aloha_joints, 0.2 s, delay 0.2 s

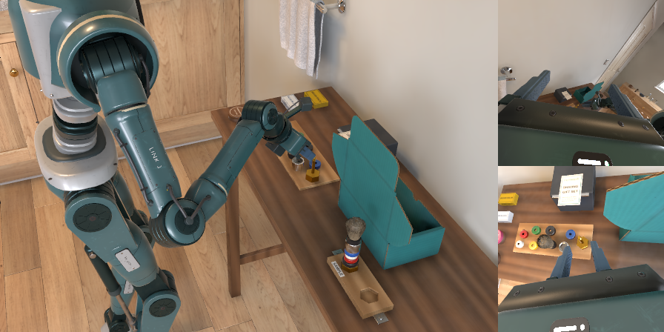R joints 6 42 -22 123 -152 69 25, 462 -222 118, 63 18 -76, 25 -97 -3, 36. L joints -1 75 33 136 -70 37 9, 388 209 520, 65 -76 -7, -73 -64 23, 110. Torso joints 481. Base. Camera -71 -1198 962, 29 72 -63, 93 -38 -1
[-0.010, 1.310, 0.581, 2.379, -1.225, 0.652, 0.148, 1.00, 0.110, 0.726, -0.376, 2.149, -2.656, 1.203, 0.439, 0.33, 0.481, 0.000, 0.000, 0.000]

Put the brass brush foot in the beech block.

[-0.010, 1.309, 0.581, 2.379, -1.224, 0.653, 0.147, 1.00, 0.129, 0.655, -0.434, 2.027, -2.742, 1.157, 0.435, 0.33, 0.481, 0.000, 0.000, 0.000]
